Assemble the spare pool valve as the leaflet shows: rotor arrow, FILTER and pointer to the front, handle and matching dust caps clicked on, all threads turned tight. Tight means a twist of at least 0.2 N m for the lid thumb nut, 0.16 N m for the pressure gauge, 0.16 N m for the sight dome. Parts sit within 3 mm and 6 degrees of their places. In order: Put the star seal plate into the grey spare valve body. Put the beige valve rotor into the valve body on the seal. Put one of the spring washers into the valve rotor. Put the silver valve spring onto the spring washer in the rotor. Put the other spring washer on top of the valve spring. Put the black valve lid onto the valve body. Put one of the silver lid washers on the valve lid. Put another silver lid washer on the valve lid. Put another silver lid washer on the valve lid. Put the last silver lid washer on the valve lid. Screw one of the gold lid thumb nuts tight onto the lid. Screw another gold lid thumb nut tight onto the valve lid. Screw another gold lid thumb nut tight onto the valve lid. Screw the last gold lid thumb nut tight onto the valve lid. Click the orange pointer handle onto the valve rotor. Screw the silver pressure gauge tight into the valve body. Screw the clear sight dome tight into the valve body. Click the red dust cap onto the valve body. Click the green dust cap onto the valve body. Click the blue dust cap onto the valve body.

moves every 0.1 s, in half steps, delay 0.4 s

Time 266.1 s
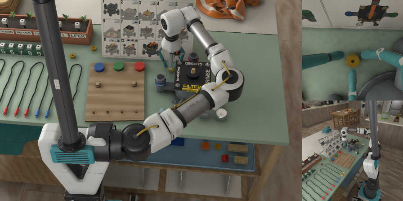C555 R513846533500600500583500444036t500476699i521512699m479512699e560777457

hold
Rt500502500i498499500m502499500
Rt500504500i496498500m504498500
Rm504498500
Rt500504500i496498500m504498500
Rt500504500i497498500m504498500
Ri497498500m504498500
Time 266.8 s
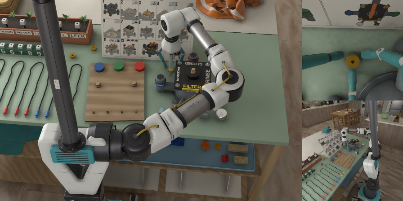C555 R513846533500600500583500444033t500477699i520511699m480511699e560777457

Rt500504500i497498500m504497500
Rt500501500m503498499
Rt500505499i493496498m508495497
Rt500508497i489494496m511494495
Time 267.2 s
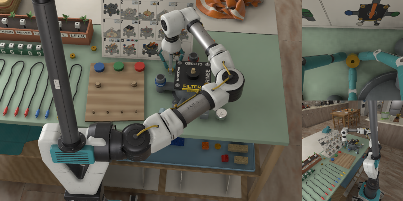C555 R513846533500600500583500444023t500483699i515509699m485509700e560777457

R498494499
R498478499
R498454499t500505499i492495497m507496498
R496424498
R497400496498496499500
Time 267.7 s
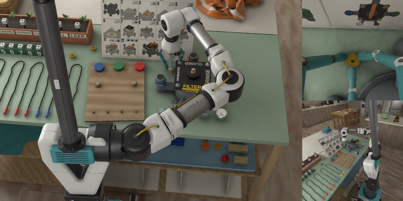C555 R513846533500600500583500444020t500484699i515508699m486508699e560777457

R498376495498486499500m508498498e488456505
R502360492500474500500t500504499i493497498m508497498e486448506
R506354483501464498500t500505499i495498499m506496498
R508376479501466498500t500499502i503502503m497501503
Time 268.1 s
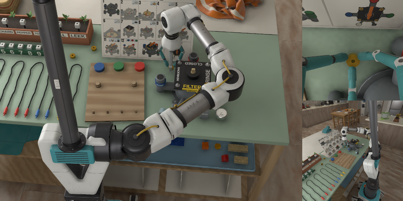C555 R513838534500600500583500444020t500484699i515508699m486507699e559774457

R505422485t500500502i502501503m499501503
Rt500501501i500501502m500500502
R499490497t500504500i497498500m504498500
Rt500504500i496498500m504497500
